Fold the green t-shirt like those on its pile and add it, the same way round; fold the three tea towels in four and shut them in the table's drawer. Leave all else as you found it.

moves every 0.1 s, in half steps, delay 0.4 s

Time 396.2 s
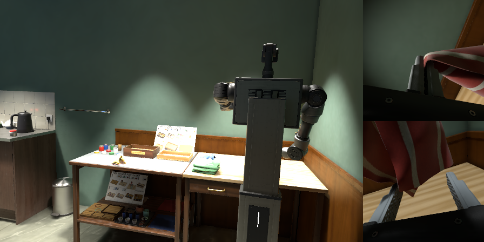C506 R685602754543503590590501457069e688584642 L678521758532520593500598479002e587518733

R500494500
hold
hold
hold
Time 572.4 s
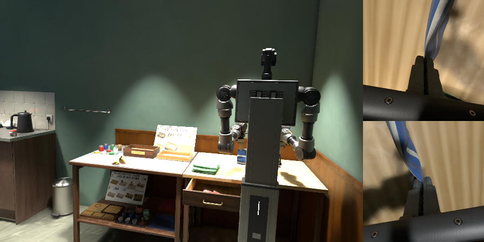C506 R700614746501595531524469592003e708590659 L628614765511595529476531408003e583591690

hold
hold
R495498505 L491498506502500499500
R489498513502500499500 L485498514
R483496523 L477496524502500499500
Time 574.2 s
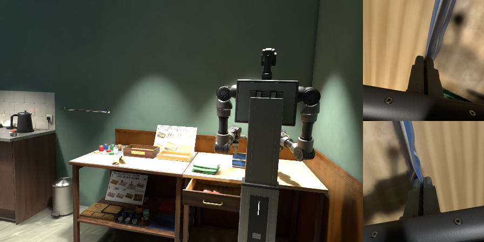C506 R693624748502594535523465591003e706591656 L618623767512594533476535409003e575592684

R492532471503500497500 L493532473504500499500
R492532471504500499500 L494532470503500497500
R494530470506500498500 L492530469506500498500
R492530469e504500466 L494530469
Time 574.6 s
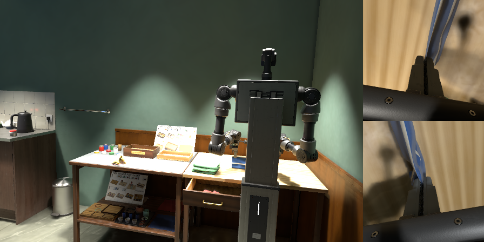C506 R691630742502592538523462590003e707592647 L617630761513593535477538410003e563592681

R492530469506500498500e508498469 L492530469504502499500e446482514
R492530469504500499500e504498468 L494530469503500497500
R494530469506502498500e506496469 L491528467506500498500
R493528467e505498470 L492528469506500498500
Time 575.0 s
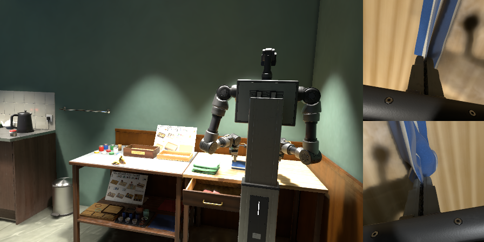C506 R690637736503591541523460589003e708592640 L615637755514591538478541411003e549589683

R491528467504500499500e505496470 L492528469
R491524467505500497500e505496470 L491526465504500499500
R490522463505500497500 L490522463506500498500
R490518463506500498500 L490518463506500498500
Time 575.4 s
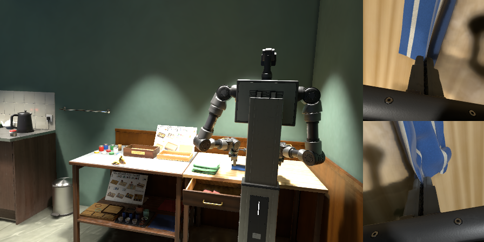C506 R688643730505590544522456587003e710591634 L614643749515590541478544413003e538585687

R492514471 L492514471
R495510481502500499500 L495510481502500501500
R499506490 L497506490
hold
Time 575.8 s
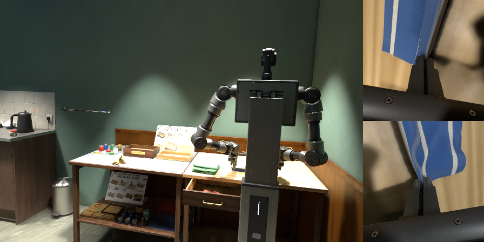C506 R686648723506588547522453586003e711591627 L612648742516588544478547414003e534583688

L500500500
hold
hold
R500500500500500500510 L500498500499500498510
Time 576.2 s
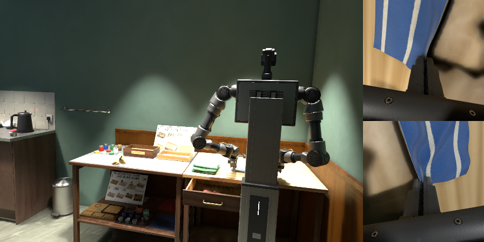C506 R685650718507587549522451585003e711590624 L610650737516587546478549415003e533583687

R500498500500500500507 L500498500499500498508
R499498498 L500496500
R499496498500500500505 L500496500500500500513
L500496500
R499494498500500500507 L499496498500502500507
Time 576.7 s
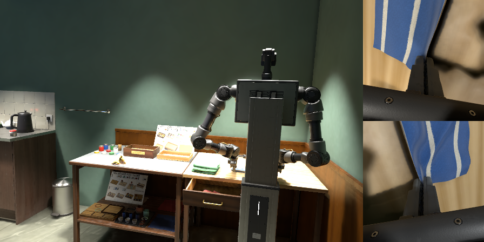C506 R685650718506587548522451585003e711590624 L610650737516587546478548415003e533583687

R498488494498500501500 L498488494
R497480490499500502500 L497478490498502499500
R497474488497498503500 L499474488496500499500
R497474488497498503505 L497474488494500500504
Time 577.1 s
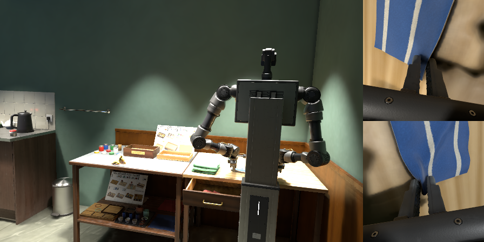C506 R685650718506587548522451585016e711590623 L610650737517587546479548415015e533583687

R497474490 L497476488494502500500
R497478490499500502500 L497478490496502499500
R496486493499500502500 L498486492
hold
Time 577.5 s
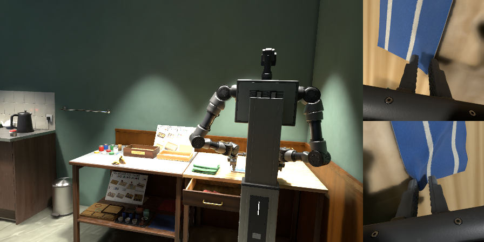C506 R685646716505588547522453585017e712590622 L610646736518588544478547415018e531582687

hold
hold
hold
hold
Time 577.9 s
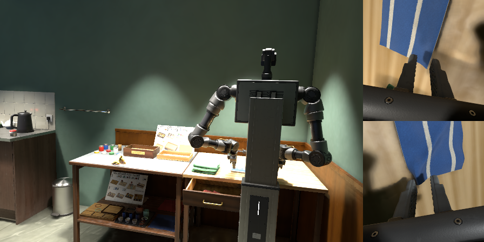C506 R684642714503589546522454586022e713589622 L609641734519589541477545413022e528580686

R508494500498500501503 L509496504495490497505
R515488500498500501504 L519490508490480492509
R518486499 L525488510489474490500
R516486500498500501500 L523490510489474490512
R516488500 L523490510489476490500
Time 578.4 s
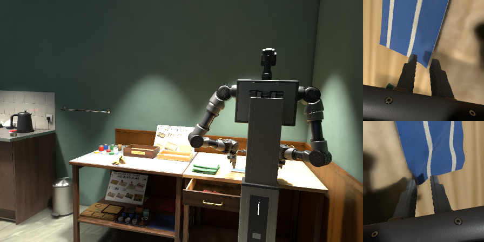C506 R684642714503589546522455586022e713589622 L609641734518589541478544413022e528580686

R516486500498500501504 L521490509487476491504
R514486498498498501500 L521488509490476492500
R516488500498498501503 L523490508490474492504
R516488500498500501500 L524490512490476492500
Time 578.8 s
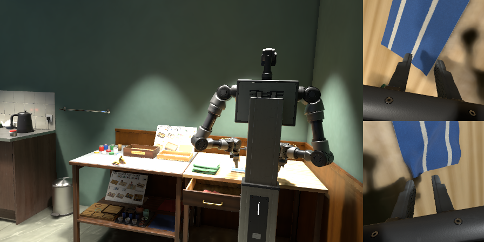C506 R687639714503589545523456587026e715589622 L614639736517591537497538408036e535584683

R516488500 L523490510489476490500
R513490501498500501500 L524494506492474492500
R510492499 L526500506492472494505
R508494500 L525504508493470496500
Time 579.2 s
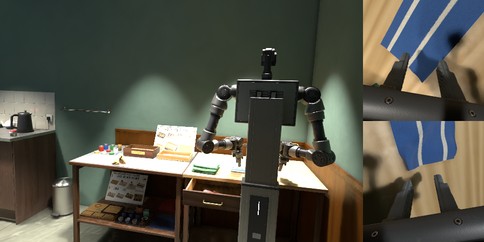C506 R691636714502590544522457588033e717588620 L619637738517593533516530406044e544588677

R509494502 L529502507493470496500
R511494501498500501500 L528502505493470496500
R511494501 L530502503492472494504
R508494500 L532502502492472494500
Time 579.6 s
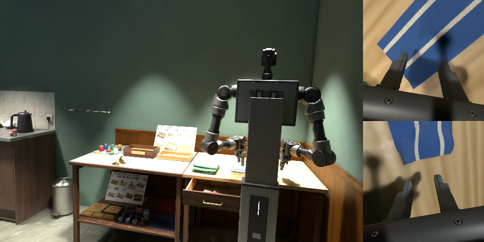C506 R693634714502591542522458588033e717588619 L624636739516594530535523409049e552590678

R508494500 L530502505492470494500
R509494502498500501500 L530502505492470494500
R511494501 L528504505493472496505
R511494501 L528502505493472496500
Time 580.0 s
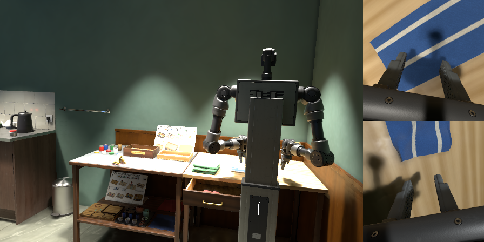C506 R695633714502591542522459588033e713588617 L630637740513595528554516417053e556590687

R508494500 L530502505493470496500
R510494499 L530502503492470494500
R511494501498500501500 L530502505492472494504
R511494501 L530502503492472494500
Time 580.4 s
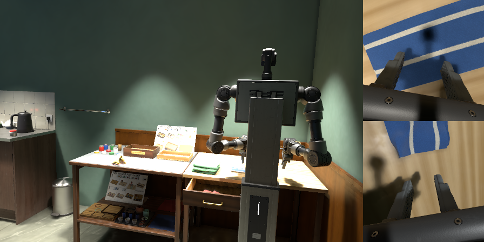C506 R697632714501591541522460589033e708589616 L636638741512596525569511428058e563591691

R509494502 L528504503493472496500
R508494500 L523508502495474497500
R511496501498502499500 L521514501496478499500
R511496501 L518516499494482502500
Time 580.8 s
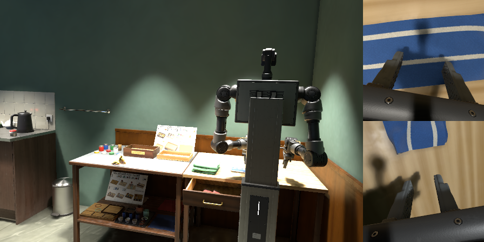C506 R699630715501592540522461589033e702589616 L643638742510597522584503446062e571591693

R511496501 L521516501494482502500
R507496502498500501500 L521516501496480501500
R507496502 L516516500496482499500
L508510500496488499500
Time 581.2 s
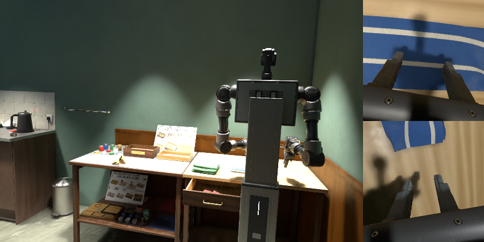C506 R701629715502592539523461589033e699589616 L647640742508598520593500462062e578591694

hold
hold
hold
hold
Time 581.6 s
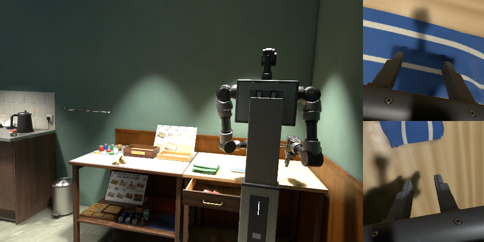C506 R703628715502592538523462590033e698589618 L651644742505598517597499474062e585590694

L499514502501502502500
L499528502
L501536502499504502500
L502532501
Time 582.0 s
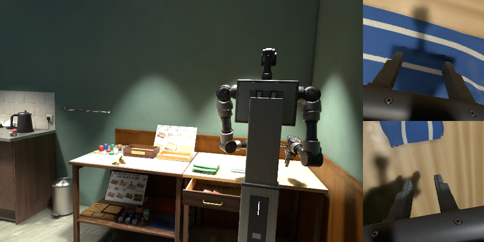C506 R703628715502592538523462590033e698589618 L651644742505599516597499476062e587590694

L501520502
hold
hold
hold
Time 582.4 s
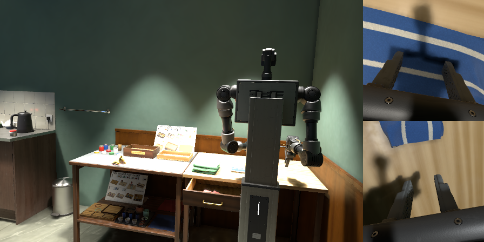C506 R703628715502592538523462590033e698589618 L651649743504599516596500473062e589590691

hold
L500502500
hold
L500504500
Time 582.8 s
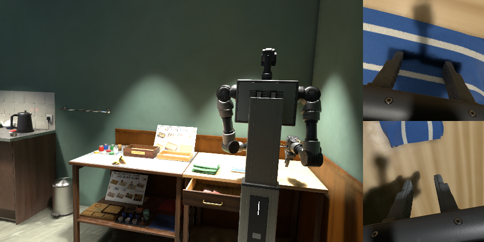C506 R703628715502592538523462590033e698589618 L651651743504599516596500473062e590590689

L500504500
L500506500
L501504502
L501504502500500500494
hold
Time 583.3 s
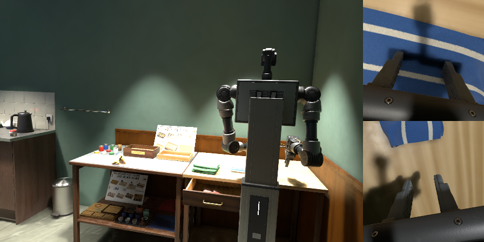C506 R703628715502592538523462590033e698589618 L651652743504599516596500473062e591590689

hold
hold
L500504500
hold
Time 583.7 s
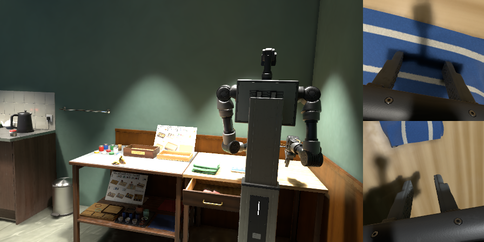C506 R703628715502592538523462590033e698589618 L651653743504599516596500473060e591590689

hold
hold
L500504500
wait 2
L500506500
hold
L500504500
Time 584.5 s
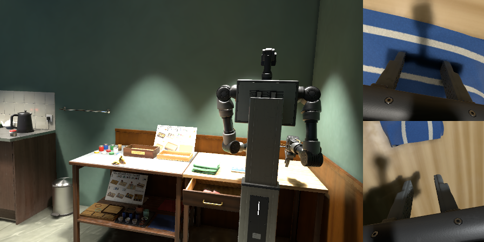C506 R703628715502592538523462590033e698589618 L651653743504599516596500473056e591590688

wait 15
L500506500
hold
L500504500
hold
hold
hold
hold
hold
hold
hold
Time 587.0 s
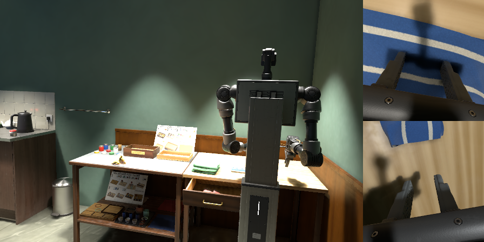C506 R703628715502592538523462590033e698589618 L652653743504599516596500473056e592590689

hold
hold
L500506500
hold
L498504501
hold
hold
hold
hold
L500506500
hold
L500504500501500502493
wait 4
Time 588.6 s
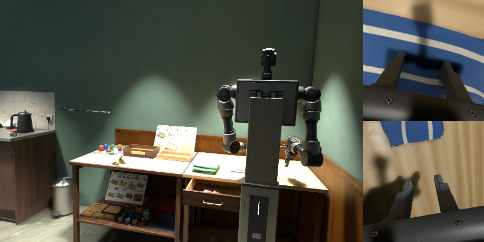C506 R703628715502592538523462590033e698589618 L652653743504599516596500473056e592590688

L498506501
L498506501500500500494
hold
hold
L498504499
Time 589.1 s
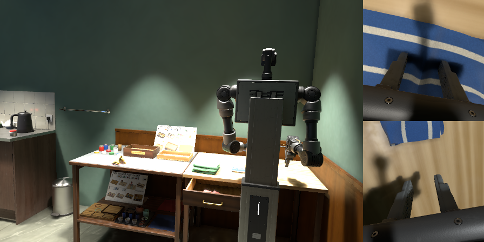C506 R703628715502592538523462590033e698589618 L652653743504599516596501473049e592590689

L498504499500500500493
L498506501
hold
L498504501
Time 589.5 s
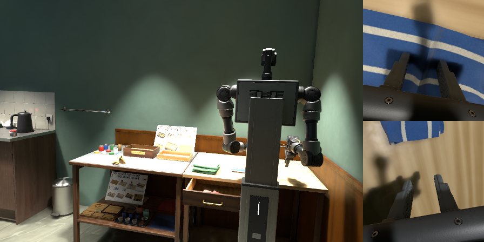C506 R703628715502592538523462590033e698589618 L652653743504599516596500473043e592590689

L498504501499500502493
hold
hold
L498506501
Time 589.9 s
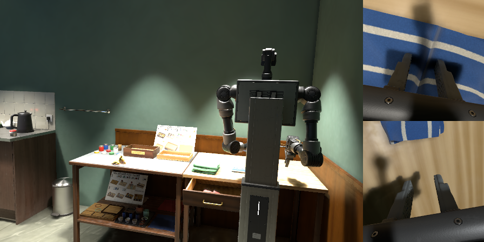C506 R703628715502592538523462590033e698589618 L652653743504599516596500473037e592590688

L498506501500500500494
L498504501
hold
L498506501
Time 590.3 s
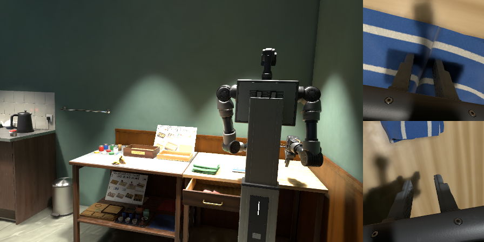C506 R703628715502592538523462590033e698589618 L652653743504599515596501473030e592590689

L498506501500500500493
hold
L498504501
hold
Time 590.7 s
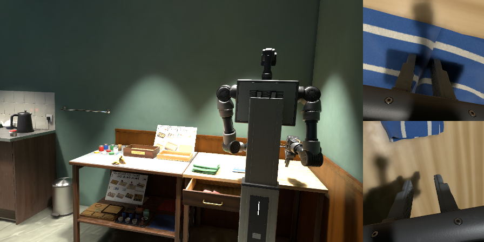C506 R703628715502592538523462590033e698589618 L652653743504599515596500473025e592590689

L498506501501500502493
hold
hold
L498504501500500500500
L498504501500500500496
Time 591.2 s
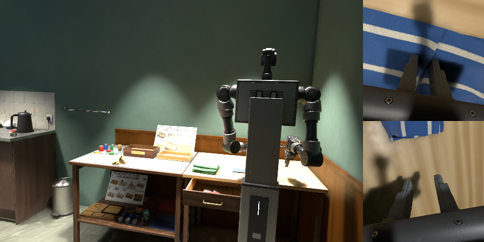C506 R703628715502592538523462590033e698589618 L652653743504599515596500473018e592590689

hold
L498506501
hold
L498504501500500500497
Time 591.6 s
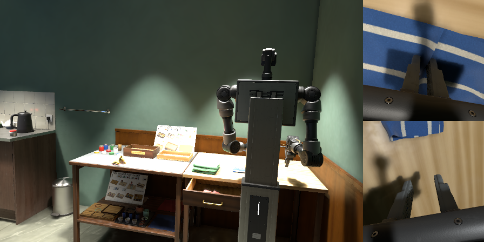C506 R703628715502592538523462590033e698589618 L652653743504599516596501473012e592590689

hold
L498506501
hold
L498506499501500502497
hold
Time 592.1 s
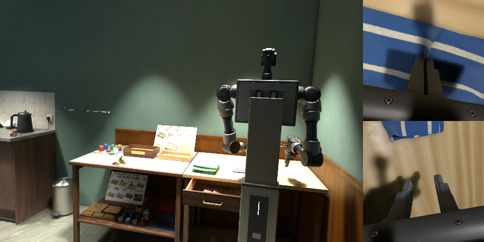C506 R703628715502592538523462590033e698589618 L652653743504599516596500473002e592590689

L498504501
L498506501500500500504
hold
hold
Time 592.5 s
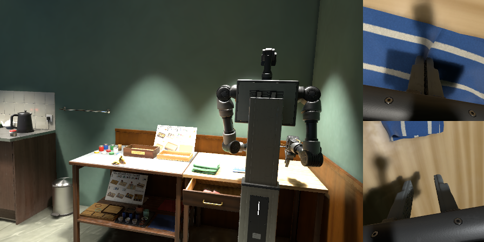C506 R703628715502592538523462590033e698589618 L652653743504599516596500473002e592590689

hold
hold
hold
L498498499
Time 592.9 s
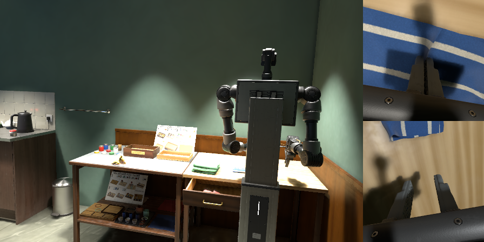C506 R703628715502592538523462590033e698589618 L652653743504599516596501473002e592590689

L498488499
L498476501499500498500
L498466501501500498500
L498462501
L498462501
L498464501499498498500
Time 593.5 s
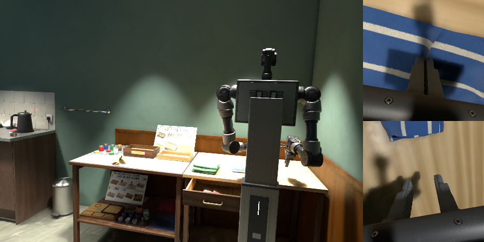C506 R703628715502592538523462590033e698590618 L651652743504599516596501473002e591590689

L500466500
L500472500501500498500
L500480500
L499490498
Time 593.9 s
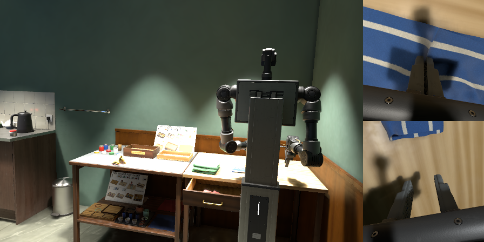C506 R703628715502592538523462590033e698590618 L651644743505598517596500473002e587590694

hold
L500500500
hold
hold
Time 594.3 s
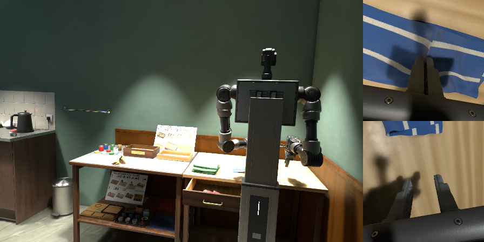C506 R703628715502592538523462590033e698589618 L651638743506598518596499473002e584590698

L500506500
L500512500
L502518499499500502500
L502522499
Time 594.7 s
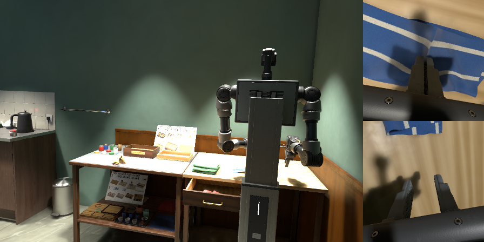C506 R703628715502592538523462590033e698589618 L651638743506598518596499473002e583589698

L501524502
L500524500498500501500
L500526500
R500500500 L500526500
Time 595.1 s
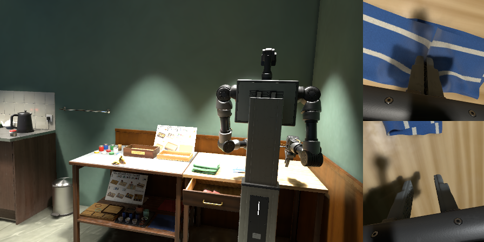C506 R703628715502592538523462590033e698589618 L651640743506598517596499473002e585590697

L500526500499500502500
L500524500
L502518499
L500514500
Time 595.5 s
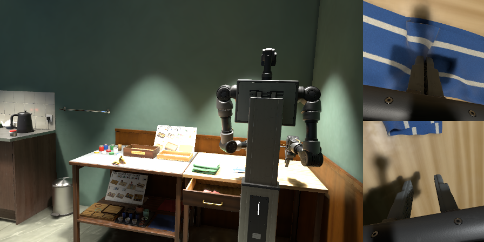C506 R703628715502592538523462590033e698589618 L651645743505599516596500473002e588590693

hold
hold
L500500500
hold
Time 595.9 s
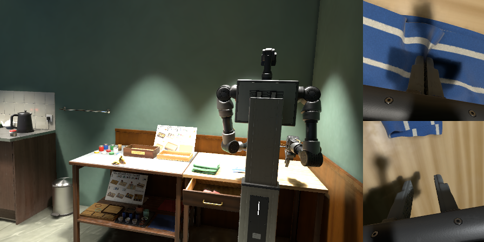C506 R703628715502592538523462590033e698590618 L651650743504599515596500473002e591590690

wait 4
L500502500
L500504500
L500504500
L500504500
L501504502500500500510
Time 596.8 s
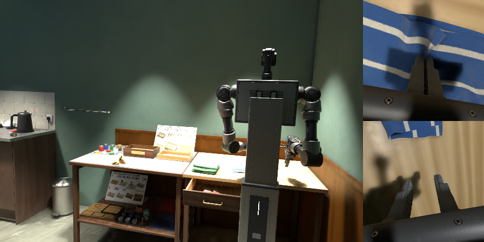C506 R703628715502592538523462590033e698589618 L651651743504599515596500473002e591590690

L501504502500500500507
L500500500500500500512
L500500500
L500502500
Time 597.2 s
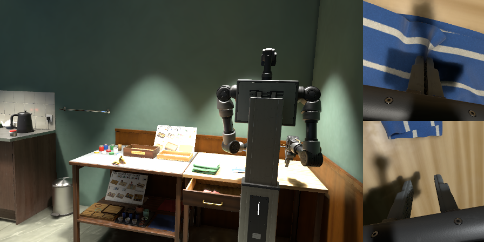C506 R703628715502592538523462590033e698589618 L651652743504599515596500473002e591590689

L500504500
L500504500500500500509
L500506500
L500504500500500500509
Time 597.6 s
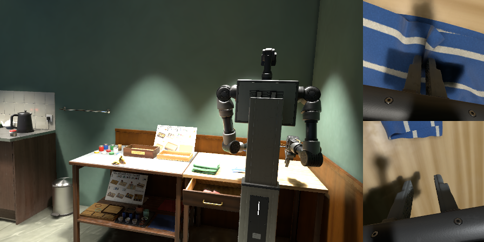C506 R703628715502592538523462590033e698589618 L651653743504599515596501473009e592590689

hold
L500504500500500500509
hold
L500504500500500500509
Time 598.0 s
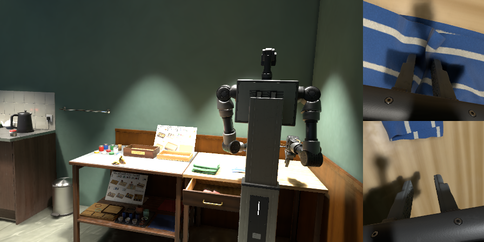C506 R703628715502592538523462590033e698589618 L652653743504599515596500473025e592590689

hold
L498504501500500500509
hold
L500504500500500500510
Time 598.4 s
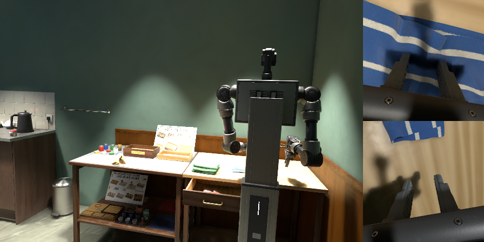C506 R703628715502592538523462590033e698589618 L652653743504599515596500473042e592590689

hold
L499504498498500501509
hold
L500504500500500500510
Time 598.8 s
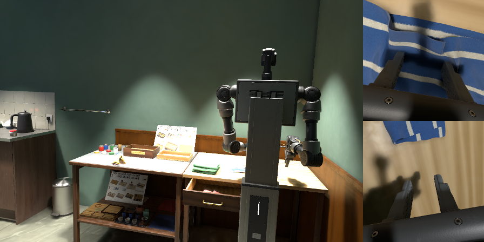C506 R703628715502592538523462590033e698589618 L652653744504599515596500473059e592590689

hold
L500504500500500500509
hold
hold
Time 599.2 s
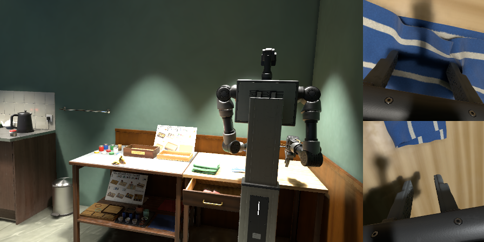C506 R703628715502592538523462590033e698589618 L652653744504599515596500473076e592590689

hold
hold
hold
hold
